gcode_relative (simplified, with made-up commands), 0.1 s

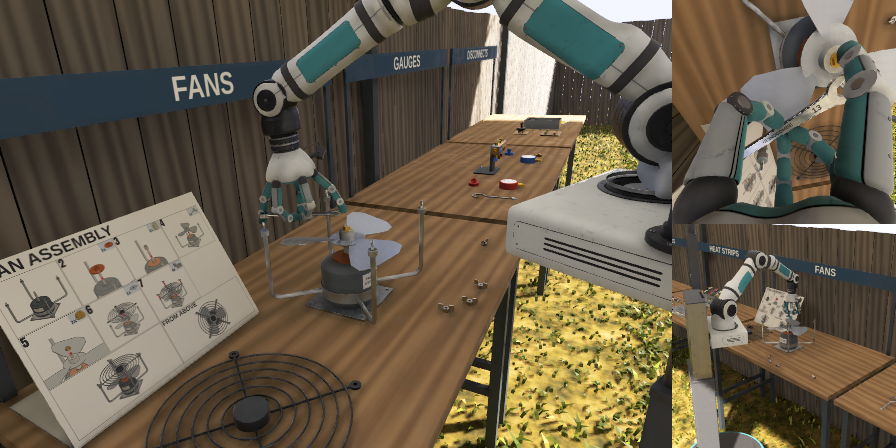R 574 341 204, -7 -9 -99, -79 62 0, 11, tips 0 -14 132, 89 -29 145, 7 11 132, -8 11 132, -89 -29 145. Base. Camera -226 779 526, 78 -51 -35, -57 -82 -6

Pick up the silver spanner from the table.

G91 G1 X1.5 Y-1.2 Z-8.7 A0.0 B0.0 C-0.3 S0.0
